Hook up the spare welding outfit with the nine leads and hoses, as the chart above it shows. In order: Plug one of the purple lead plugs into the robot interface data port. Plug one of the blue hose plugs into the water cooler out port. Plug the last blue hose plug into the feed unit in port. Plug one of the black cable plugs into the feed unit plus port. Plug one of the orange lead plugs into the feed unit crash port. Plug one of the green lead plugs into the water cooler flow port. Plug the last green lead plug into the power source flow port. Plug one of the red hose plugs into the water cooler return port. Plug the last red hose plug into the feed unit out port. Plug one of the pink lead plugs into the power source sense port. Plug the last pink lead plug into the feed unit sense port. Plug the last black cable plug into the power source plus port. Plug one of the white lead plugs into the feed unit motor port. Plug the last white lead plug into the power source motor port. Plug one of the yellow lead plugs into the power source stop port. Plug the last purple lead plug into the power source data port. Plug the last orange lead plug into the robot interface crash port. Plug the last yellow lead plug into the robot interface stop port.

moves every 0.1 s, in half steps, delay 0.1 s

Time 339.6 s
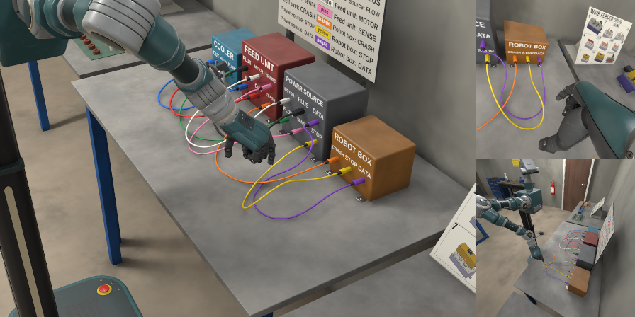C534 R507700542495597524598509484055t515499624i515594626m506544574r490540566l479540559e455594483

hold
hold
hold
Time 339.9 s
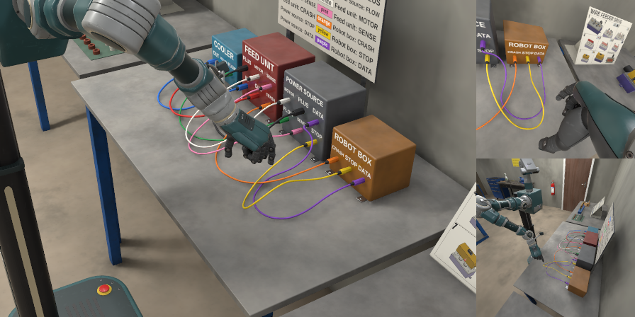C534 R507700542495597524598509484055t515499624i515594626m506544574r490540566l479540559e455594483

done
